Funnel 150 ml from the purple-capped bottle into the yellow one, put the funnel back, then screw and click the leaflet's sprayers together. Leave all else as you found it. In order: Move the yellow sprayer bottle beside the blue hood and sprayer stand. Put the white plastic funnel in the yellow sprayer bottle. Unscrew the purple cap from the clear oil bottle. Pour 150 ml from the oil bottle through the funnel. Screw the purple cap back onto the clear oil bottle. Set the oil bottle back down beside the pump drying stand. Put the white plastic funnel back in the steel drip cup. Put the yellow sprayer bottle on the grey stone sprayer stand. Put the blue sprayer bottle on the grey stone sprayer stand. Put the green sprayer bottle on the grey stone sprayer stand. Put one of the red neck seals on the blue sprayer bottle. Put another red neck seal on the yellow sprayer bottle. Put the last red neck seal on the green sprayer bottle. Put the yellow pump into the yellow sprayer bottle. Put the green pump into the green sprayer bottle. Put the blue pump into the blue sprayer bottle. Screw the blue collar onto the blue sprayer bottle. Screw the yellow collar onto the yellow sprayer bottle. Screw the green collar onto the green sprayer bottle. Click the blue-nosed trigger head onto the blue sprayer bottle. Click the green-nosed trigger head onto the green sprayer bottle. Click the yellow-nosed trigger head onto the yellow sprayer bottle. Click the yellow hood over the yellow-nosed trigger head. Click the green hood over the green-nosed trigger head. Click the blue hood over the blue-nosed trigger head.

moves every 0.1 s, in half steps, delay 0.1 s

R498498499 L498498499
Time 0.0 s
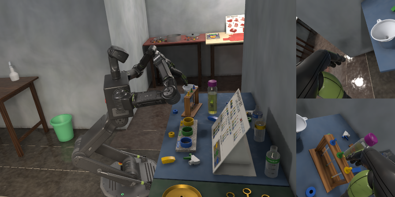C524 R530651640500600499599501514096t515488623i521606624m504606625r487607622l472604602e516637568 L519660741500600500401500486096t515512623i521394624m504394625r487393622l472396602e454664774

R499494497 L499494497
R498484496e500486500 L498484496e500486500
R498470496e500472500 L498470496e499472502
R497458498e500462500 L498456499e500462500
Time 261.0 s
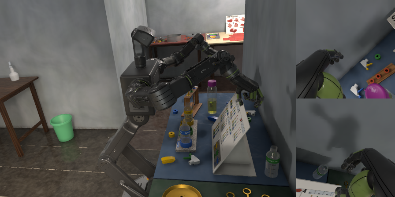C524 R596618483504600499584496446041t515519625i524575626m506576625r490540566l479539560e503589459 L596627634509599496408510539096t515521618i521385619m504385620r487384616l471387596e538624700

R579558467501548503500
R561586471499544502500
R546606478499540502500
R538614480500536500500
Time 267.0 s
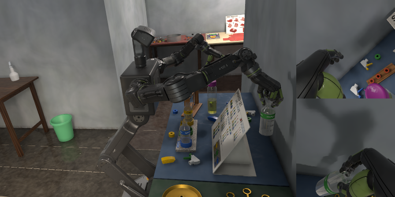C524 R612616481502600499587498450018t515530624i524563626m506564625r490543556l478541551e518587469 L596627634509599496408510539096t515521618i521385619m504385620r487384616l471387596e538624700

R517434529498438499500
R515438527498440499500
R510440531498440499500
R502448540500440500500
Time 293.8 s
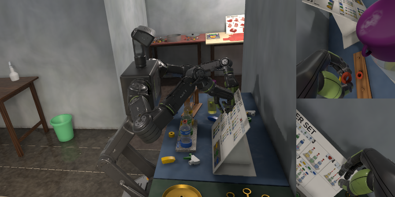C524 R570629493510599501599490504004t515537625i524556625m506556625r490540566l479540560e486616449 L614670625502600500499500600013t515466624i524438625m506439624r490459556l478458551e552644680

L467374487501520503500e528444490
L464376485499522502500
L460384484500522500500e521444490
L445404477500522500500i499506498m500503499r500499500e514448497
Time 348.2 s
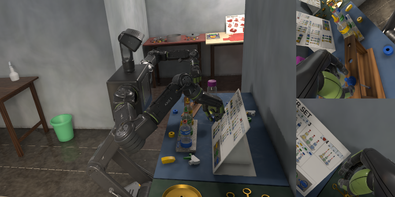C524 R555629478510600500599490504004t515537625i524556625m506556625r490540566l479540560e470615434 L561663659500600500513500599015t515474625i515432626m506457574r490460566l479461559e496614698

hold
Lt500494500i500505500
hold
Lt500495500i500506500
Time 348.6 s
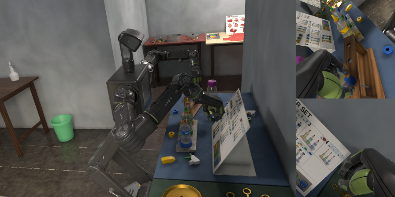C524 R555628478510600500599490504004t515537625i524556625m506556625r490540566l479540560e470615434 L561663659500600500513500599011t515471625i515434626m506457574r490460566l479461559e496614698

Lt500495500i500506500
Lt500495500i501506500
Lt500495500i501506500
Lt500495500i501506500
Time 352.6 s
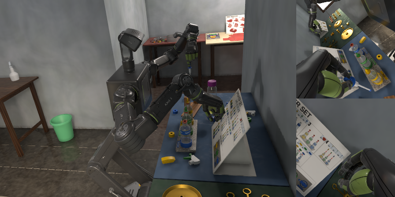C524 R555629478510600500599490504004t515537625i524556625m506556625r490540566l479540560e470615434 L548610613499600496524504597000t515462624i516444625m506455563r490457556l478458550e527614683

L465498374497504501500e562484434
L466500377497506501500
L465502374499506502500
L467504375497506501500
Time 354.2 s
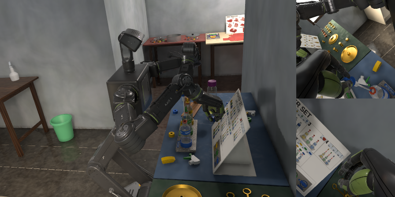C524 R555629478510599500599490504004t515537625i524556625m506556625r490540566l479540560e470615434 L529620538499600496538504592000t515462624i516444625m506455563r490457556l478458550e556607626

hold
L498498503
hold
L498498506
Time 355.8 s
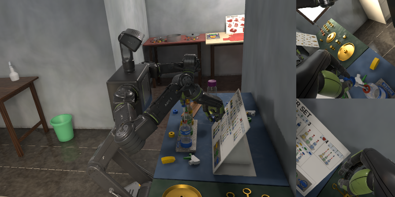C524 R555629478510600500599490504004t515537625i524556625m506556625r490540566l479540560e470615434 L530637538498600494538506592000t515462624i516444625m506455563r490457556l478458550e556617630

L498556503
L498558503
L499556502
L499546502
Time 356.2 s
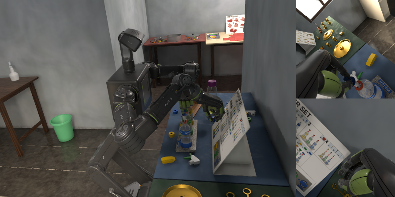C524 R555629478510599500599490504004t515537625i524556625m506556625r490540566l479540560e470615434 L529650538498600494538506592000t515462624i516444625m506455563r490457556l478458550e555625632

L498536503
L498524503
L499516502
L499508502
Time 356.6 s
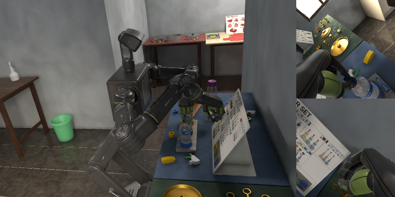C524 R555629478510600500599490504004t515537625i524556625m506556625r490540566l479540560e470615434 L529657538498600494538506592000t515462624i516444625m506455563r490457556l478458550e554630634

hold
hold
Lt501494498i501507497
Lt501500500i500501500
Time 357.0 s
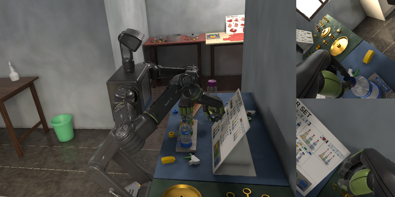C524 R555629478510600500599490504004t515537625i524556625m506556625r490540566l479540560e470615434 L529658538498600494538506592000t515462624i516444625m506455563r490457556l478458550e554630634

Lt500502500i500498500
Lt500504500i499496500
Lt500508500i499492500m500500502r500501502l500501501
Lt500508500i499491500m500499504r500503503l501502505
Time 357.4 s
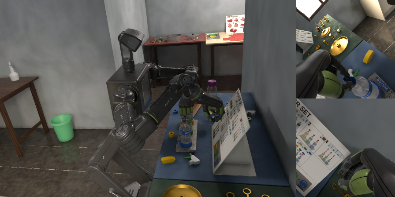C524 R555629478510600500599490504004t515537625i524556625m506556625r490540566l479540560e470615434 L529658538498600494538506592003t515465624i516441625m506455563r490457556l478458550e554630634

Lt500505500i499495500m500501504r500501505l500501504
Lm500502507r500501503l501502504
L498494503r500500502l500501504
L498486503m500499504r500500502l501501504
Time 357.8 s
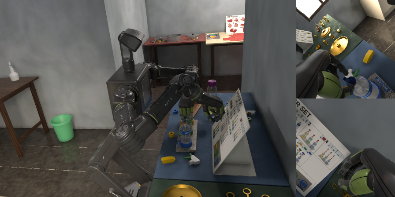C524 R555629478510600500599490504004t515537625i524556625m506556625r490540566l479540560e470615434 L529658538498600494538506592012t515472624i515434625m507457569r490459561l479461555e554631634

L499472502m500500502r500500502
L499458502m500500502r500500502
L499458502r500500502l500500501
L498466503m500500502r500500502
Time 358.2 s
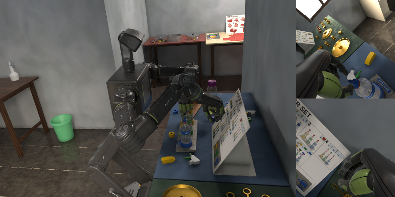C524 R555629478510600500599490504004t515537625i524556625m506556625r490540566l479540560e470615434 L530651538498600494538506592012t515472624i515434625m507457573r490459563l479461559e555628633

L498478503r500500502
hold
Lr500501501
hold
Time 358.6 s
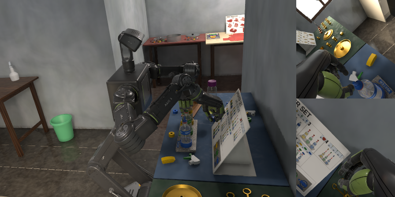C524 R555629478510600500599490504004t515537625i524556625m506556625r490540566l479540560e470615434 L530648538498600494538506592012t515472624i515434625m507457574r490459565l479461559e555625632

hold
Lt500501501i500498501
Lt500509502i500488502m499499511
Lt500523502i504475502m498488533
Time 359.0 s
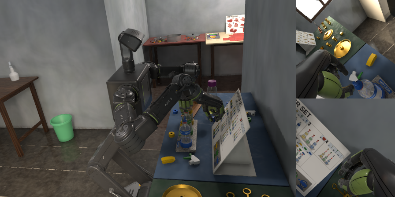C524 R555629478510600500599490504004t515537625i524556625m506556625r490540566l479540560e470615434 L529648538498600494538506592013t515473624i515432626m507457575r490460566l479461559e555625632

Lt500533499i507468499m496458547
Lt500531497i505474497m499447538
Li505485497m502458517
Li503494498m503474501
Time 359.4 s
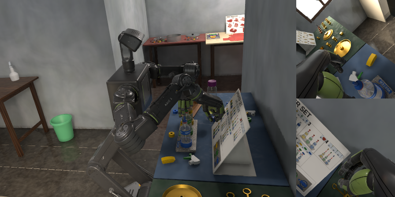C524 R555629478510600500599490504004t515537625i524556625m506556625r490540566l479540560e470615434 L529648538498600494538506592088t515508624i521398625m504412626r490460566l479461559e555625632

Lm502487499
hold
L498494513t500489501i500515501m500512500
L497486532500502500500i500516501m500512500
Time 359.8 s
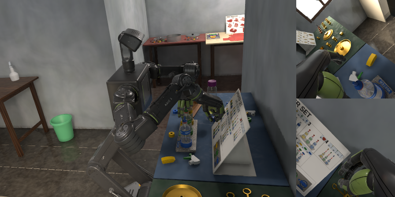C524 R555629478510600500599490504004t515537625i524556625m506556625r490540566l479540560e470615434 L529648538498600494538506592096t515512623i523395624m506395625r490460566l479461559e555625632

L496476558500506500500t500485501i500513501m500511500
L494466586501508498500t500488500i501512500m500512500e485482575
L493462609503510499500t500487500m500512500
L492464621503510499500t500498500i500499500m500500499
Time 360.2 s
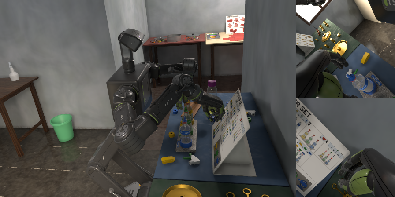C524 R555629478510600501599490504004t515537625i524556625m506556625r490540566l479540560e470615434 L529642553499600494542506590065t515494624i524415626m506413626r490460566l479461559e553623642

L493474624503508499500t501487499i499503499m500504499r500500499l500500499
L492486628503508499500t500496500i500503500m500504500r500500501l501500500
L492494628503508499500t501488499i500507499m500508499r500499499l500500499
L491498630503506499500t500502500i500501500m500502500r500500501l500500501
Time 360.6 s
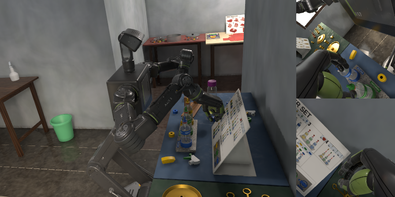C524 R555629478510599501599490504004t515537625i524556625m506556625r490540566l479540560e470615434 L527638579499600495548504588051t515484624i524419625m506419625r490460566l479461559e542622666

L491500630503506502500
L494504629503508502500m500499501
L493518619503508499500
L494540608503506499500
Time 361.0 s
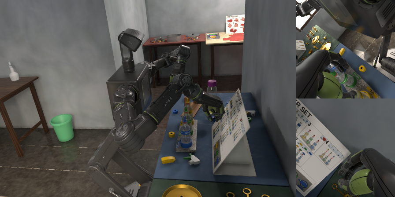C524 R555629478510599501599490504004t515537625i524556625m506556625r490540566l479540560e470615434 L526639607499600496552504585051t515486624i523420625m506420625r490460566l478461560e519621688

L495566591504506501500
L496590577504506501500
L496604565503506499500e431466516
L496610563503506499500
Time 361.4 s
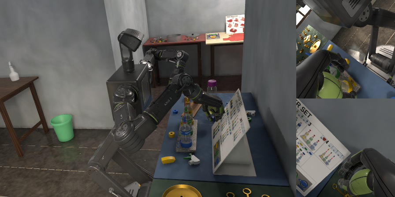C524 R555628478510599500599490504004t515537625i524556625m506556625r490540566l479540560e470615434 L524655625499600498556503583052t515486624i523420625m506420625r490460566l478461560e494612698

L497608561502506497500
L496602558502506497500
L497586551503506499500
L498562535503504499500
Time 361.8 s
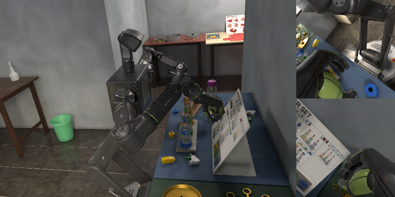C524 R555628478510599500599490504004t515537625i524556625m506556625r490540566l479540560e470615434 L524678638499600498559502581052t515486624i523420625m506420625r490460566l478461560e487607699

L498536520501504498500
hold
hold
L498498499
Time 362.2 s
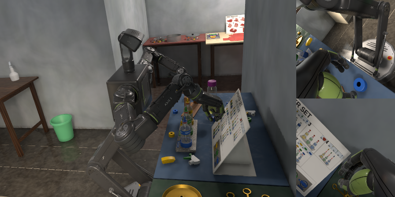C524 R555628478510599500599490504004t515537625i524556625m506556625r490540566l479540560e470615434 L524685642500600499561501579052t515486624i523420625m506420625r490460566l478461560e487608699

hold
L500504500
L500514500
L501530498
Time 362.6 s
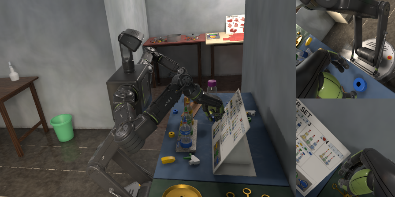C524 R555628478510599500599490504004t515537625i524556625m506556625r490540566l479540560e470615434 L524686642500600499561501579052t515486624i523420625m506420625r490460566l478461560e487608699

L501544498500498500500
L500550500
L498548499
L498538499
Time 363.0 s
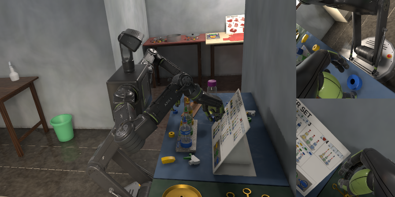C524 R555628478510599500599490504004t515537625i524556625m506556625r490540566l479540560e470615434 L524695642499600499560501580052t515486624i523420625m506420625r490460566l478461560e491611699

L498526499
L500514500
hold
hold
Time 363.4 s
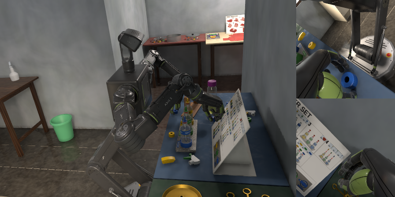C524 R555628478510600500599490504004t515537625i524556625m506556625r490540566l479540560e470615434 L524701642499600499560501580052t515486624i523420625m506420625r490460566l478461560e493614698

hold
hold
hold
hold
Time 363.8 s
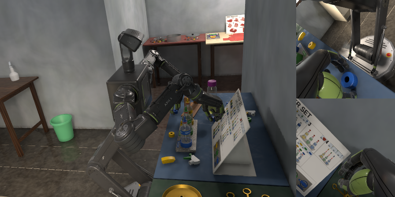C524 R555628478510599500599490504004t515537625i524556625m506556625r490540566l479540560e470615434 L524701642500600499560501580052t515486624i523420625m506420625r490460566l478461560e493614698

hold
Rt500488499i499511500m500512500 Lt500488500i500512500m500512500
Rt500476499i500519500m500524500
Rt500467500i500533501m500529501 Lt500489500i500512500m500512500
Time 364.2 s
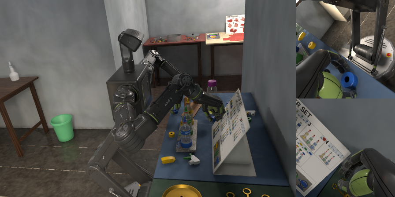C524 R555628478510599500599490504015t515532624i524562625m506562625r490540566l479540560e470615434 L524701642500600499560501580040t515481624i524426625m506426626r490460566l478461560e493614698

Ri500525500m500524500 Lt500499500i500501500m500502500
Lt501491498i499504499m500503498r500499498l500499498
Lt501482495i499507498m500507497r500500497l501500497
Lt502479494i499510497m499509496l501499497
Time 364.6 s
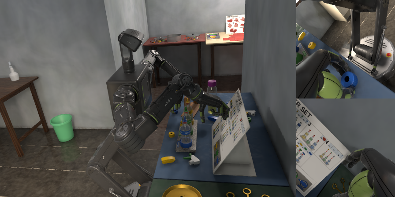C524 R555628478510599500599490504072t515503625i524591625m506591625r490540566l479540560e470615434 L524701642500600499560501580030t515476624i523431625m506431625r490460565l478461559e493614698

Lr500500497l501499497
R497504505506498502500 L499498497t502480494i499513497m500511496r500500497
R491516516514496505500 Lm500510497r500500497l500500498
R486534531526492508500 L498494499r500500497l500500498
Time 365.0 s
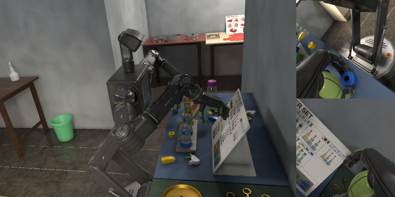C524 R554629479509600504599491504074t515502625i524591625m506591625r490540566l479540560e470615434 L524701641500600499560501580028t515475624i524431625m506432624r491460561l479460555e493614698

R479552549541486511500 L499486502
R474566560551484513500 L499468497t502479494i498512497r500499497l500499498
R473574564555482516500 L498446492
R474576567555482516500 L500424483502498501500
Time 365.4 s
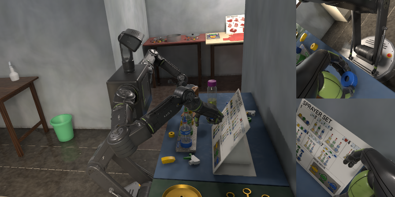C524 R549641492498594534599498513074t515502625i524591625m506591625r490540566l479540560e464618434 L524696641500600499560501580028t515475624i524431625m506432625r491459558l479459553e492613699

R472578568557482515500 L502402470502496501500r499499499l500499498
R474578567557482515500 L502390458500496500500
R475580568556482517500 L502384451500496500500
R475578568555482516500 L502382448500494500500r500499499
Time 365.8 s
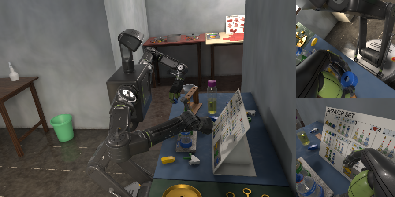C524 R542657508480571568596502526074t515502625i524591625m506591625r490540566l479540560e460623434 L524675634500600500558500581028t515475624i524431625m506432625r490458557l478458551e488609699

R475578568555482516500 L501380445499494502500
R476566559547486513500 L502382443499496502500
R484548545533490508500 L502384443499496502500
R488530531520494506500 L503394436499494502500e597536472
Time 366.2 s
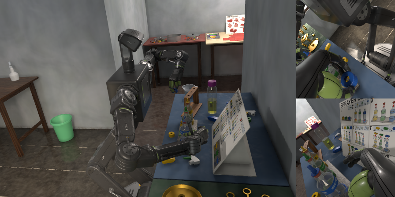C524 R537671522465539585593501538074t515502625i524591625m506591625r490540566l479540560e465637437 L525649623500600500555500583028t515475624i524431625m506432625r490458556l478458551e494612698

R490514522 L503416425499494502500e612524458
R489510524 L504440406499494502500e626518436
R486512531 L504470389500494500500
R482514536 L504488377500494500500
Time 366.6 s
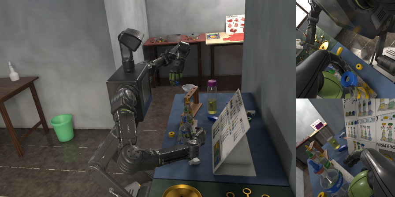C524 R534675528463533587592500540074t515502625i524591625m506591625r490540566l479540560e466643439 L526634605500600500552500586028t515475624i524431625m506432625r490458556l478458551e518618689

R480514540 L505496370499494502500
R482512536 L505500370497494501500
R485508529 L503502371498494499500e578488386
R490504518e504502501 L503508371498492499500e563484388
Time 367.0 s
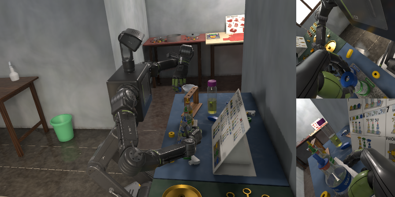C524 R531678536462533587592500540074t515502625i524591625m506591625r490540566l479540560e467646440 L528633578499600501548499588028t515475624i524431625m506432625r490458556l478458551e543620666

R495500507e504496498 L504518377498490499500
L505528380497490498500
L506536385497490498500
L504536403498490499500
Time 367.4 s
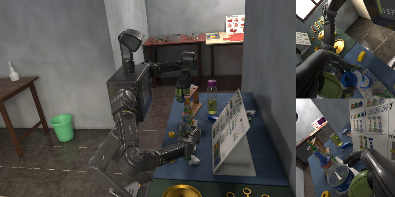C524 R530679537463533587592500540074t515502625i524591625m506591625r490540566l479540560e468646440 L529638551500600502542499591028t515475624i524431625m506432625r490458556l478458551e554617642

L503530429498492499500
L502518458
L501508484
hold
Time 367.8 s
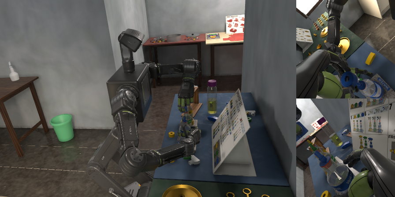C524 R530679537463533587592500540074t515502625i524591625m506591625r490540566l479540560e468646440 L530643537500600502538499592028t515475624i524431625m506432625r490458556l478458551e557619627

hold
hold
hold
hold
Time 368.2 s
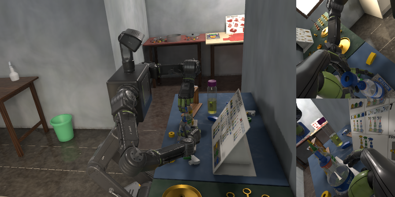C524 R530679537463533587592500540074t515502625i524591625m506591625r490540566l479540560e468646440 L530644537500600501538499592028t515475624i524431625m506432625r490458556l478458551e557619627

L499498504t501479494m500509498r500499500
hold
hold
L498498503
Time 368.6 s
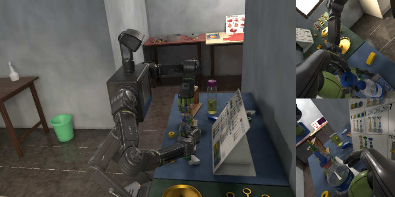C524 R530679537463533587592500540074t515502625i524591625m506591625r490540566l479540560e468646440 L530644537500600501538499592028t515475624i524431625m506432626r490457556l478458551e557619627

hold
Rt500505500i500494500m500494500 Lt502475492i498514496m500511496
Rt500511500i500488500m500488500 L498504503t503469488i498518494m500515494
R501498503i500488500m500488500 L498510503t503468488
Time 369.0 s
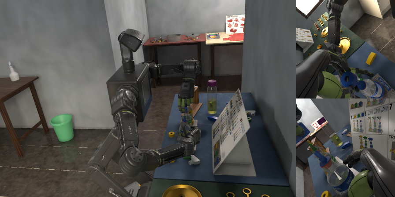C524 R530679537463533587592500540068t515505625i524588625m506588625r490540566l479540560e468646440 L530644537500600501538499592028t515474624i523431625m506432626r490457556l478458551e557619627

Rt500510500i500489500m500489500 L499518504t504466487i498520494m499517493
Rt500508500i500495500m500495500 L499522504
Rt500499500i499500500m500499500 L498522506
Rt501512498i499495499m500494498r500500499l500500499 L498522506497500501500t504468488i497518494m499515494
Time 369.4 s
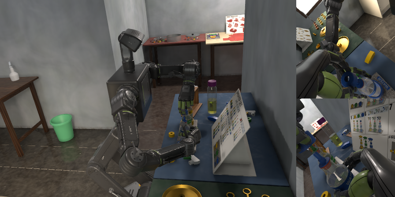C524 R531679537463533587592500540050t515513625i524577625m506578626r490540566l479540560e468646440 L530648538500600501538499592027t514475624i524432625m507433625r490457556l478458551e556622628

Rt502526495i499487498m500488496r500500497l500500497 L498518503t504470490i497516495m499514495
Rt502535491i499483497m499484495 L498512503t504472491i497515495m499513495
Rm499484495r500500497l501500497 L498506503t504473492m499512496
Rt502536490i498480496m499481495r500500497l501501498 Lt504475492i498514496m500511496
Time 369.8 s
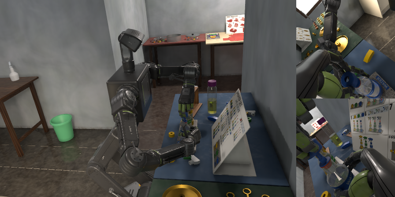C524 R530679537463533587592500540047t515515624i524577625m506577625r490540563l479540557e468646440 L530652538500600500538500592028t514475624i523432625m506433625r490457556l478458551e556625630

Rl501501498 Lt503476492
Rt502533491i498481496m500482495r500500497l500500498 L499498502t503476493i499513497m500510497
Rt502528493i499485497m500486496l500500498 Lt503474492i499515496m499511496
Rt502524495i499487498m500488497r500501497l500500498 L500502500t503473491m499512495
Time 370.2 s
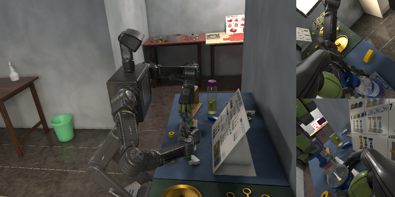C524 R530679537463533587592500540046t515515625i523576625m506576625r490540560l479540554e468646440 L530652538500600500538500592028t515475624i524432626m507433626r490457556l478458551e556625630

Rt501521496i499489498m500489497l500501498 L499506497502500501500
Rt501519497i499490498m500490498l500501498 L498508499t503474492m500511496
Rt501518497m500491498r499501498 L499510502
Rl500501499 L498510503
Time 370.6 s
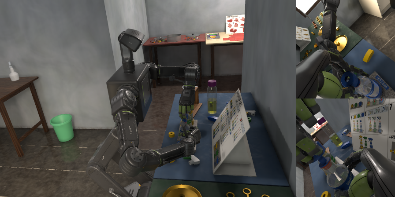C524 R531679537463533587592500540047t515514624i524576625m506576625r490541557l478541552e468646440 L530654537499600501538500592028t515475624i524432626m506433625r490457556l478458551e556626629

Rt501523496i499489498m499489497r499501499 L498510503
Rt502527495i499486498m499487497r500502499 L499510502
Rt502529494m499486496 L499510502t503475492
Ri499485497m500486496 L499508502
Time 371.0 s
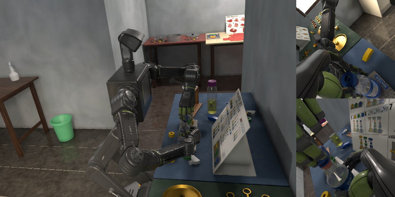C524 R530679537463533587592500540047t515514624i524576626m506576625r490543556l478542551e468646440 L530656537499600501538500593028t515475624i524432626m506433626r490457556l478458551e555627629

Rt502527494i498486497 L498508503e499500504
L498510503e499498504
Rt502525495i499487498m500488497 L499510502
L499510502
